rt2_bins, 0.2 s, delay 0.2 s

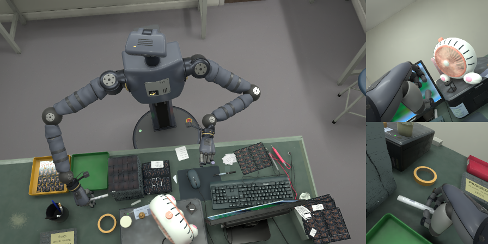R 527 -458 787, -4 34 -94, 100 5 -3, 2, tips 18 34 106, 19 57 108, 6 45 63, -10 43 56, -22 42 51. L 534 130 1021, 64 -30 -71, -70 14 -70, 11, tips 17 -29 107, 18 -65 108, 6 -43 74, -10 -41 66, -21 -39 59. Base. Camera 1017 -13 2531, -43 6 -90, 20 98 -3

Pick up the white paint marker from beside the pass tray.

0 128 125 151 128 128 128 255 128 128 128 128 128 128 128 128 128 128 128 128 128 128 128 128 128 128 128 128 128 227 128 128 128 128 128 128 128 128 128 128 128 128 128 128 128 128 128 128
